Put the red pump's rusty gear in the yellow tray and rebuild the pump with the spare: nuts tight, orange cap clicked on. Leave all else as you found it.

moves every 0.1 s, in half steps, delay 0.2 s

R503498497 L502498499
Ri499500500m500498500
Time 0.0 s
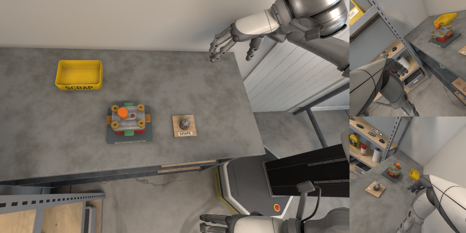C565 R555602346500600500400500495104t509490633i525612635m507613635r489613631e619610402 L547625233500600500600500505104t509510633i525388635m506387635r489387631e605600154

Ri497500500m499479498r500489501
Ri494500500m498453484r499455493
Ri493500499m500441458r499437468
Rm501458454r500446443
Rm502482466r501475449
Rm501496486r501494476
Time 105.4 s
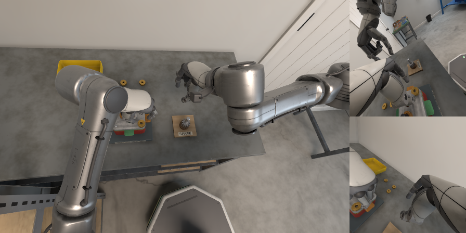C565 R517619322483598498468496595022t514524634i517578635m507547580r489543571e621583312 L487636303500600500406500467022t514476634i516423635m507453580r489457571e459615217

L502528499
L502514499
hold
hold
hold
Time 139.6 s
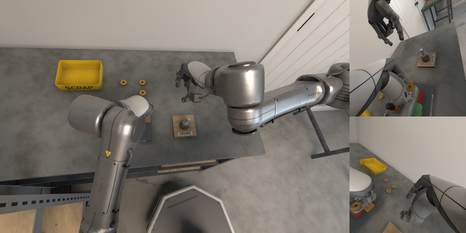C565 R517619322483598498468496595022t514524634i517578635m507547580r489543571e621583312 L487642303500600500435500424010t515469634i517432635m507453578r489456570e469624206

L502490496t501485496m500500497r500500497
L502484496t501484495i502515495m500500497r500500497
Lt501484495i503517494m500500497r500500497
Lt501482494i503519493m500500497r500499497
L503490497t501481494i503520493m500500497r500499497
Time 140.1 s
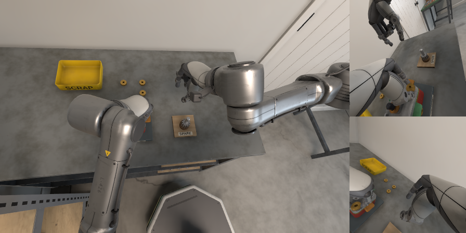C565 R517619322483598498468497595022t514524634i517578635m507547580r489543571e621583312 L487641303500600500435500424010t515468634i516432635m507453574r489456565e469623206

Lt501481494i503519493m500500497r500499497
Lt501481494m500500497r500499498
Lt501481494m500499497
Lt501481494r500498499
Lt501481494
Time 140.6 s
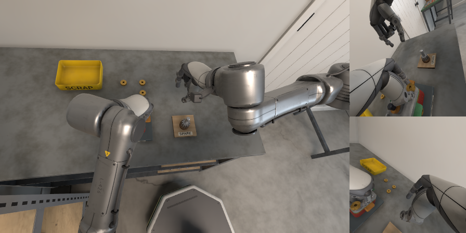C565 R517619322483598498468496595022t514524634i517578635m507547580r489543571e621583312 L487640303500600500435500424010t515468634i517433635m507452569r489455561e469623206

L502484499t501481494
L502464499t501481494
L489460520t501481494
L471472555t501481494
L454486585t500481494e480466581
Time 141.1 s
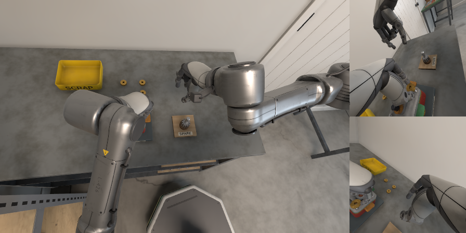C565 R517619322483598498468496595022t514524634i517578635m507547580r489543571e621583312 L486635305500600500435500424010t515468634i517433635m507452568r489453560e467622209

L449496597t500481494e485460587
L448502601t500481494
L449504600t500481494
L451514596t500481494
L453532589t500481494
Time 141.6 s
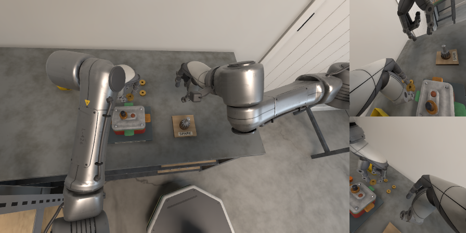C565 R517619322483598498468496595022t514524634i517578635m507547580r489543571e621583312 L473634329501600499435500424010t515468634i517433635m507452568r489453560e462611230

L464560566t500481494
L485588532t500481494
L498598504t500481494
L502586496t500481494
L503564495t500481494
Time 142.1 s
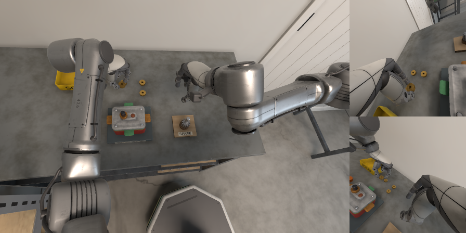C565 R517619322483598498468496595022t514524634i517578635m507547580r489543571e621583312 L465651343501600499435500424010t515468634i517433635m507452568r489453560e464605241

L503544497t500481494
L502524496t500481494
L502508499t500481494
Lt500481494
Lt500481494
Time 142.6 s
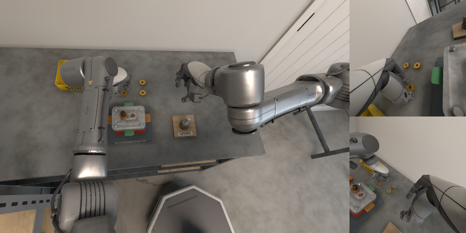C565 R517619322483598498468496595022t514524634i517578635m507547580r489543571e621583312 L465662343500600500435500424010t515468634i517433635m507452568r489453560e466606241

Lt500481494
R493506495500502503500t500496500i500503500 Lt500490497i502510497
R478520487497508508500 Lt500501500i500501500
R458538479495512512500i500503500 Li500499500
R441550472493514514500e450546470 L500498497
R430560468495516515500e442548463 L500496497t500500499i500499500
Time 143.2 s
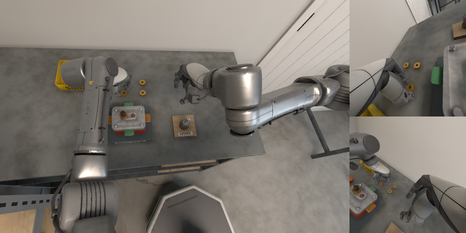C565 R514622320479598497472497596026t514521634i517581635m507547580r489543571e618587309 L466662343500600500435500424012t515470634i517432635m507452568r489453560e466606241

R427562465495516515500e438550456 Lt500501500i500499500
R436556469495514515500e445546455 L502488499t499504500i500495500m500500501
R451546474496514514500e459538462 L503472497t499508501i500490500m500500502r500502505
R469530482498510513500 L503450497t499509500i500489500m500501508
R486512491 L503432497t499506500m500502508r500501506
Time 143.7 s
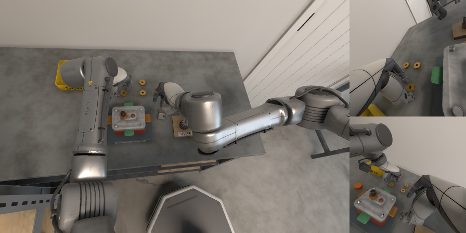C565 R496636313467594495485500599027t514520634i517581635m507547580r489543571e604599299 L465660343500600500435500424017t515473634i517428635m507452568r489453560e466606240

R499500496500502503500 L502422499500494497500m500501508r500501506
L503422500498482491500m500500505r500501505e498492507
L498434489494472487500r500501504e503502497
R503498500 L494448468494468484500r500501502
L488466447494468484500m500500501
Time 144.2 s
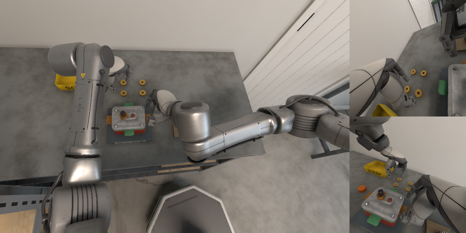C565 R493639311463593495488500599027t514520634i517581635m507547580r489543571e603601297 L465645343503600500440502420028t514480634i516419635m507453578r489456569e464606239

L485482434494466484500
L484492429494466484500
L484496429494464484500
L485498428496464483500
L485500428496466483500
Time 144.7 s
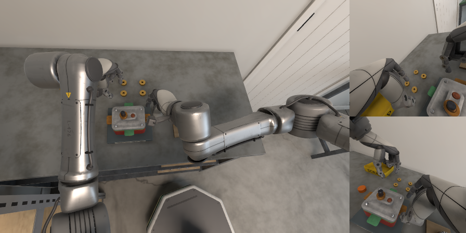C565 R493639311463593495488500599027t514520634i517581635m507547580r489543571e603601297 L462637328518598499469504405028t514480634i517419635m507453580r489457571e465615224

L485500431494466484500
L486502435493468485500
L491506447494470487500e528524462
L493512461495474486500e530520474
L497512479496480490500
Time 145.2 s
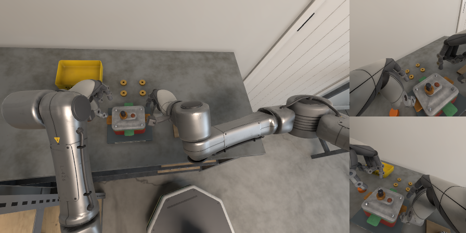C565 R493639311463593495488500599027t514520634i517581635m507547580r489543571e603601297 L458637311532595502500502400028t514480634i517419635m507453580r489457571e470623208

hold
L503502497
hold
hold
hold
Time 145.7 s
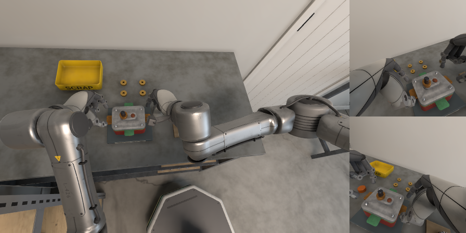C565 R493639312463593495488500599027t514520634i517581635m507547580r489543571e603601297 L458639307537593505512500401028t514480634i517419635m507453580r489457571e474625206

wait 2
R503520497 L502518499
R503542497 L503540497
R503550497 L503548497
R503542497e501510489 L504540499
R500528497e498504494 L506526498
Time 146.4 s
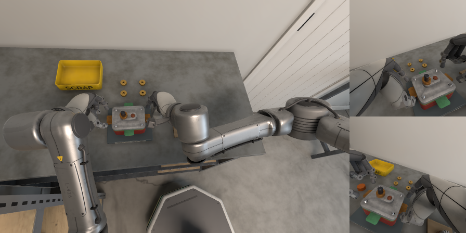C565 R493645311463593495488500599027t514520634i517581635m507547580r489543571e603603295 L458645307537593504512500401028t514480634i517419635m507453580r489457571e475626204

R497514500 L507514499
L507504499
hold
hold
hold
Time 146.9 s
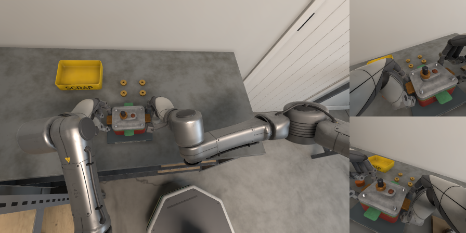C565 R492650311463593495488500599027t514520634i517581635m507547580r489543571e603604294 L458650307537593504512500401028t514480634i517419635m507453580r489457571e477627203

hold
Rt501503500i500498500 Lt500499500i500502500
Rt501506500i500495500 Lt501495500i500505500
Rt502509500i500492500 Lt501492500i499508500
Rt502511500i500490500 Lt502490500i500510500
Rt500501500i500497500 Lt502490500
Rt501507498i501493498m500500499r500500499 Lt500499500i500506500
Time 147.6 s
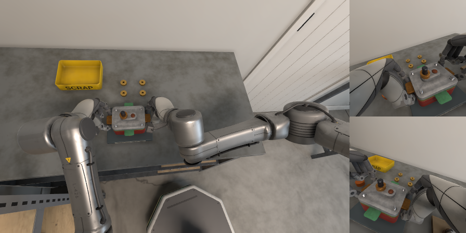C565 R492650311463593495488500599016t515528634i517574636m507547580r489543571e603604294 L458650307537593504512500401018t515473634i516426636m507453580r489457571e477627203

Rt502520493i503481493m500500497r500500497 Lt500495499i501508498
Rt503532488i504470488m500500496 Lt501482494i503521493m500500497r500500497
Rt503533488i504470488r500500497 Lt503469489i505531487
Rt503534487i505469488m500500497r500500497 Lt504466487i506533486m500500496r500500497
R503496497t504534487m500500497r500500497 L503494497t504465487i506534486m500500497r500500497
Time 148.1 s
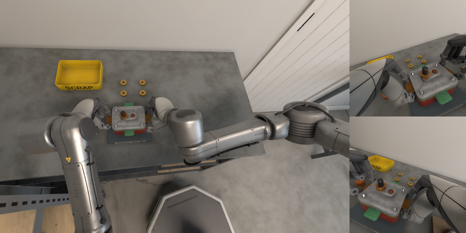C565 R492650311463593495488500599013t515529634i516571634m507547577r489543568e603604294 L458650307537593504512500401014t515471634i517429635m507453578r489457569e477627203

R503486497t504534487m500500497r500500497 L503486497t504466487m500500497r500500497
R497472497t503533487m500500497r500501497 L503474500t503465487m500500497r500500497
R495454497t504533487i499468486m500500497r500501497 L503456500t503466486m500500497r500499497
R496438495t504534487m500500497r500501497e496478520 L503444497t504465486m500500497r500499497
R499436496t505534487m500500497e496476522 L503438497t504465486m500500497r500499497
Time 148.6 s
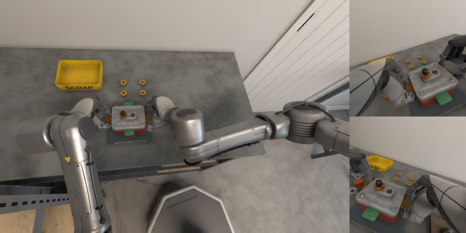C565 R493647311464593496490501599013t515530634i522571635m507547572r489544563e603603295 L458646307537593504512500401014t515472634i516430635m507453573r489456565e476626204

R500438497t505534487i502469487m500501497r500501498e494478521 L503438500t503466486i506534485m500500497r500499497
R502438499t505534487e493480517 L503436500t503466487m500499497
R503440500t505534487r500502499e493480517 L503442497t503466487r500499499
R503458500t505534487i505470488m500501499 L503462497t503466487r499498499
Rt505534487 Lt503466487m500499499
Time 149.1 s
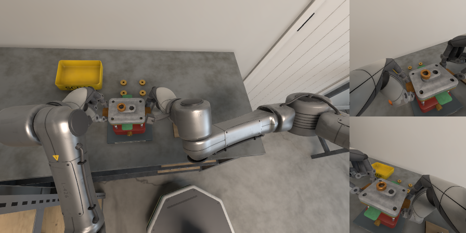C565 R492633311463593495488500599014t515529634i516571635m507548568r489546561e601599299 L458632307537593505512500401014t515471634i518429636m507452569r489455561e472624207

Rt505534487i502469487 Lt504466487
Rt506533487i493468485 Lt504465486i504532485
Lt504465486
Ri502473488 Lt504465486
R492492491t502522490i503485493 Lt504465487i504533485
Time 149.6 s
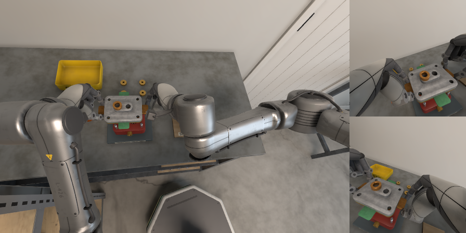C565 R493631312464593496489500599000t518543631i519555630m507549567r489547560e602598300 L456630307536593505512500401015t515472634i518430635m507451568r488453560e471624208

Rt501520491 Lt504465487
Rt502520491 Lt504465486
R491498492t501520490 L514502501t504465486
R489502491t501520490 L514506501t504465486
R488506492t502521490i503485493 L513510499t504465486
R488506492t502521490 L513510499t504465486
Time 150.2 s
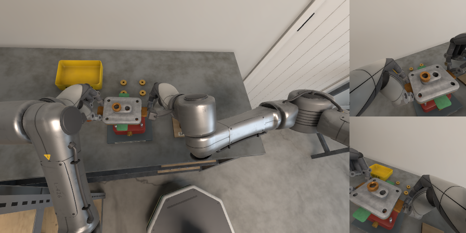C565 R493632312464593496489500599000t518544631i519554630m507549567r489547560e602598300 L456631307536593504511500401015t515472634i518431635m507451568r488453560e470624208

R488504492t498487503i498513505m500498513r500497511 L514508501t504465487
R491500492t498490503 L514504501t504465487
R491496492t499503499i500500501m500499509r500498507 Lt504465487
R491498492t499495502i499505502m500500502r500500503 L515498502t504464486
Rt499495502m500500501 Lt504464486
